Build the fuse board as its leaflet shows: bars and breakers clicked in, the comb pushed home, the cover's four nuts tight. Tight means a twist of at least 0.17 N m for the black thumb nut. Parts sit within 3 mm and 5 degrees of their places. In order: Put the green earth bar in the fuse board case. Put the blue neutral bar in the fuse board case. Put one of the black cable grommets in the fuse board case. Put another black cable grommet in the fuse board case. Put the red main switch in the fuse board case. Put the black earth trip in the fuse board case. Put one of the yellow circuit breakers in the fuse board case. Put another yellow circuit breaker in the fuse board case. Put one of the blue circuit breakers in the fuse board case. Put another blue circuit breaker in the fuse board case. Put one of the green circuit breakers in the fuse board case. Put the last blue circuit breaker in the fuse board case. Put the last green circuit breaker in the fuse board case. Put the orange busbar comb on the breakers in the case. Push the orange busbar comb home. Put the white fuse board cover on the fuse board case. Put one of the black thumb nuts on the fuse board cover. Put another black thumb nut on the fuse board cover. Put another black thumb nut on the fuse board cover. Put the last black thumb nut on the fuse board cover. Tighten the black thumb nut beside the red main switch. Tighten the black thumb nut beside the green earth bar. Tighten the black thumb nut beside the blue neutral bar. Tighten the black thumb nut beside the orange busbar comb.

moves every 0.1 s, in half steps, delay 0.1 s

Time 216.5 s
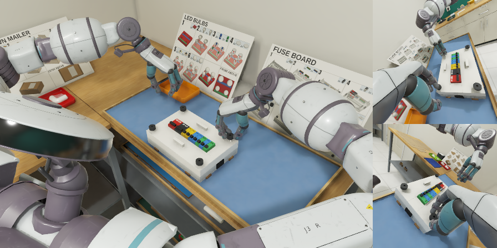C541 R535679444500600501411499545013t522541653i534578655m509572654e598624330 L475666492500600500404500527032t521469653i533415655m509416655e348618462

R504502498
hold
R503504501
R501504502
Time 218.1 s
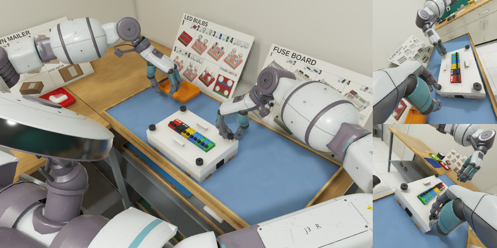C541 R535679444500600501411499545013t522541653i534578655m509572654e598624330 L475666492500600500404500527032t521469653i533415655m509416655e348617462

hold
R503502501
hold
R500504504
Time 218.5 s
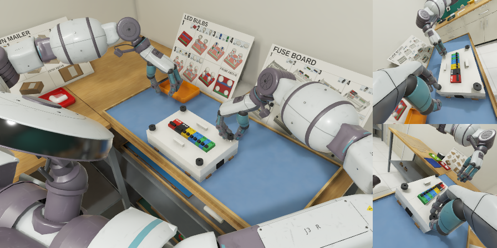C541 R535679444500600501411499545013t522541653i534578655m509572654e598624330 L475666492500600500404500527032t521469653i533415655m509416655e348617462

Rt502514496m500499500
R497502504
R496502500
R496502497
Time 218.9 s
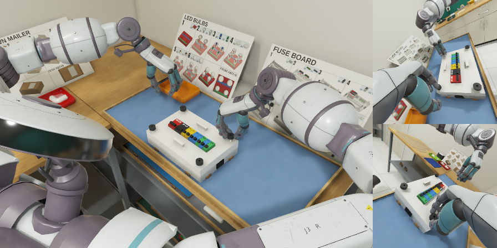C541 R535679445500600501411499545013t522541653i534578655m509572654e598624331 L475666492500600500404500527032t521469653i533415655m509416655e348618462

R498502496
R500502496
R502502495
R504502498
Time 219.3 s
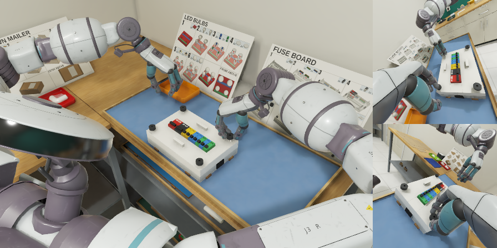C541 R535679444500600501411499545013t521541653i534578655m509572654e598624330 L475666492500600500404500527032t521469653i533415655m509416655e348618462

R504504500
R503504501
R499504503e499496503
R499508503e499496503
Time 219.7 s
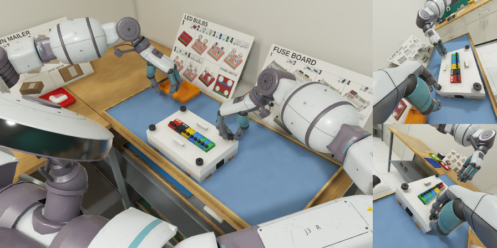C541 R535679444500600501411499545013t521541653i534578655m509572654e598624330 L475666492500600500404500527032t521469653i533415655m509416655e348618462

R499510503e499498503
hold
hold
hold
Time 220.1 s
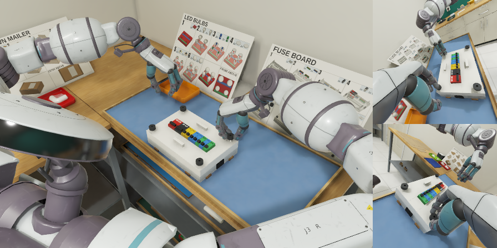C541 R535679444500600502411499545013t522541653i534577655m509572654e598624330 L475666492500600500404500527032t521469653i533415655m509416655e348618462

R501502502
R501496502
R501496502
R500498500
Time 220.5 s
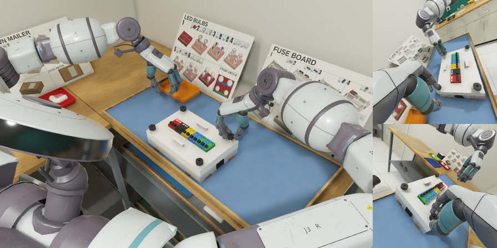C541 R535679445500600501411499545013t522541653i534578655m509572654e598624330 L475666493500600500404500527032t521469653i533415655m509416655e348618462

R499502498
R500504500
R502504499
R504504498
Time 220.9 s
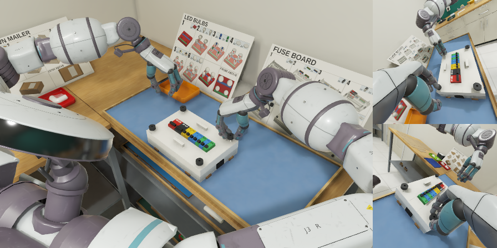C541 R535679444500600501411499545013t522541653i534578655m509572654e598624330 L475666492500600500404500527032t521469653i533415655m509416655e348618462

R504504500
R504502503
R500504504
R498504505
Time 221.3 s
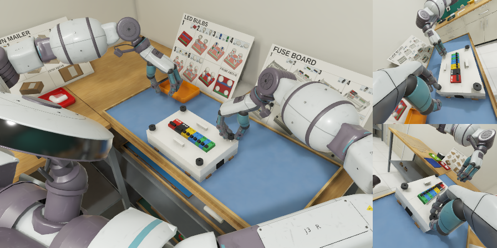C541 R536679444500600501411499545013t522541653i534578655m509572654e598624330 L475666492500600500404500527032t521469653i533415655m509416655e348618462

R495502503
R494500501
R494498496
R495500496
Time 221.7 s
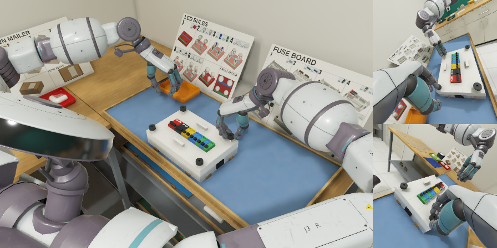C541 R535680445500600501411499545013t521541653i534577654m509572654e598624331 L476666492500600500404500527032t521469653i533415655m509416655e348618462

R499500494
hold
R502500495
R503500496
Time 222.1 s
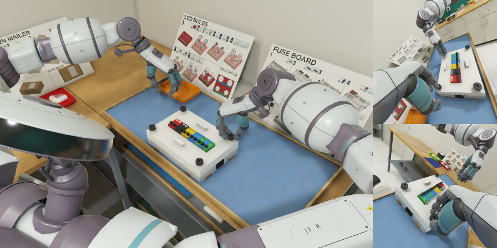C541 R535680444500600502411499545013t521541653i534577654m509573654e598624330 L475666493500600500404500527032t521469653i533415655m509416655e348618462

R502500499
R498502501
R498504501
R498506501
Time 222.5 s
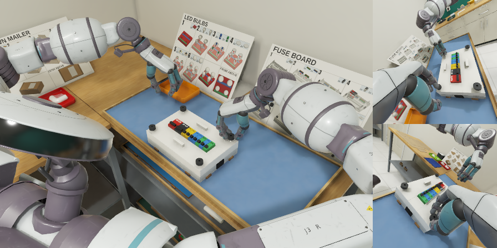C541 R535680444500600502411499545013t520541653i534577654m509573654e598625330 L475666493500600500404500527032t521469653i533415655m509416655e348618462

hold
hold
Rt505515496m500498499
hold
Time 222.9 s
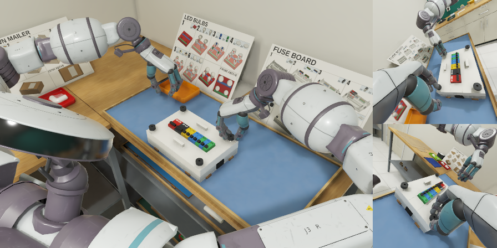C541 R535680445500600501411499545013t521541653i534577654m509573654e598625330 L475666492500600500404500527032t521469653i533415655m509416655e348618462

R499502498
R499506498
R499508498500504500500
R497506499500530500500e503484476 Le499500498
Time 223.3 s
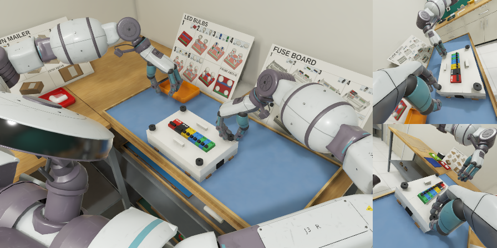C541 R535680445500600502411499545013t521540653i534577654m508572653e598625330 L475666492500600500404500527032t521469653i533415655m509416655e348618462

R497502499500558500500
R496498497500568500500
R497500499500568500500e502470465
R497500499500564500500
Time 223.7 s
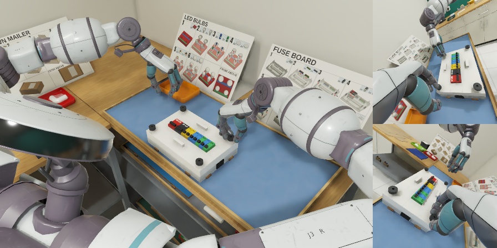C541 R535681444500600500436500577014t521540653i534576654m508573654e599619322 L475666492500600500404500527032t521469653i533415655m509416655e348617462

R497500499502562499500e497466481
R498500501502562499500
R498500501502564499500
R498500501502566499500
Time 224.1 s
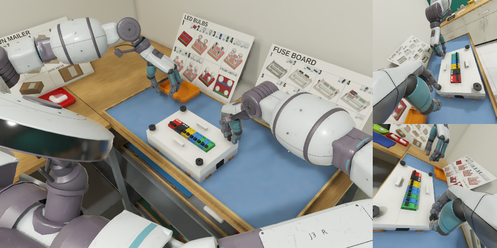C541 R535681444500600500477500597014t521540653i534576654m508572654e598614320 L475666492500600500404500527032t521469653i533415655m509416655e348618462

R498500501502570499500e490476528
R498502501499576498500
R496502502499576498500
R496502502501550497500
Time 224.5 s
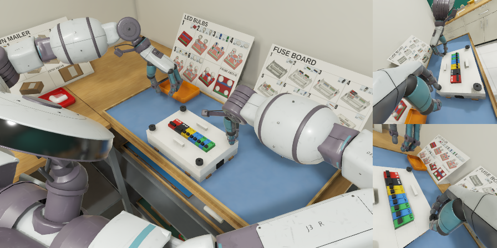C541 R535681444499600500529500596014t521540653i534576654m508572654e596610328 L475666492500600500404500527032t521469653i533415655m509416655e348617462

R499502503
R499502503
hold
Rt504513497i498492498 L500500500500498500500t500501500i500499500m500498500
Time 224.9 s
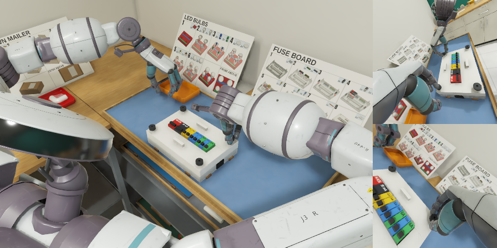C541 R535681444500600501543499590014t521540653i533576654m508573654e595609330 L475666492500600500404500527032t521469653i533415655m509416655e348617462

Rt501504499i499497499m500499500 L498502496500488500500t500502500i500498500m500497500
Rt500499500i500501500m500501500 L495504489500476500500m500498500
L490508476500456500500
Rt501501500 L486510469500440500500t500501500e448472473
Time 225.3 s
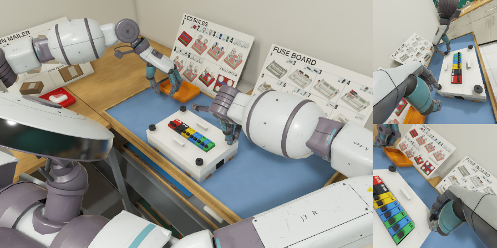C541 R535681444500600501543499590016t520538654i533576654m508572654e595609330 L475666491500600500402500519036t521470653i533414655m509413655e345617461

R498492501500498500500 L486508464502436499500e451464471
R500484500500496500500t501499500i500502500m500503500e499488494 L486510464502436499500e462466474
R501478502500488500500t501495499i500506500m500508500e500488487 L487512466500436500500e472488485
R499474503500476500500t501491499i500511500m500513500e503494476 L487510466500436500500e483512497
